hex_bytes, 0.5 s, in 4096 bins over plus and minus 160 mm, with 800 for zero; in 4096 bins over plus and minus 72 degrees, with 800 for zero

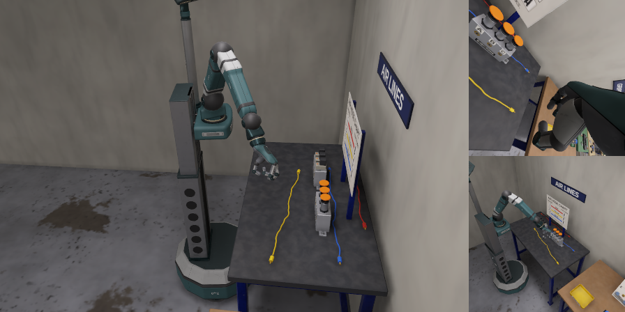R 75 867 1200, -31 89 -33, 83 8 -55, 17, tips 17 25 106, 17 69 108, 6 44 75. Base. Camera 1190, -3 53 85, 100 5 0

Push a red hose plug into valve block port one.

90A825A0F800800800D2C800800800800800800800800800800800800
